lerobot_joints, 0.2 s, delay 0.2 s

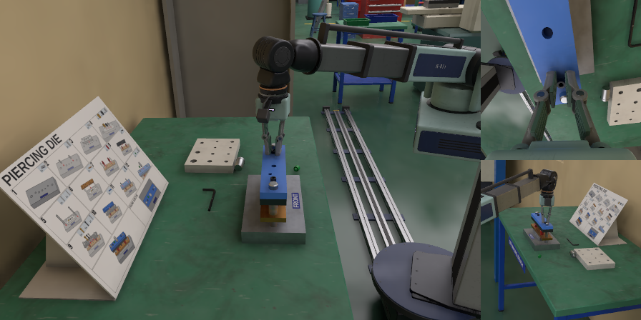R joints -54 101 126 126 0 -101 -46, 466 563 146, 0 0 -100, 99 16 0, 12. Torso joints 614. Base. Camera 175 1352 556, 39 -80 -46, -91 -42 -4
{"j1.pos": -53.5, "j2.pos": 100.5, "j3.pos": 126.4, "j4.pos": 126.4, "j5.pos": -0.1, "j6.pos": -100.7, "j7.pos": -45.9, "grip.pos": 12, "t1.pos": 613.7, "forward.pos": 0.0, "left.pos": 0.0, "turn_left.pos": 0.0}

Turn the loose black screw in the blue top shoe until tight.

{"j1.pos": -53.4, "j2.pos": 100.5, "j3.pos": 127.2, "j4.pos": 127.2, "j5.pos": 0.0, "j6.pos": -100.7, "j7.pos": -33.0, "grip.pos": 0, "t1.pos": 613.7, "forward.pos": 0.0, "left.pos": 0.0, "turn_left.pos": 0.0}
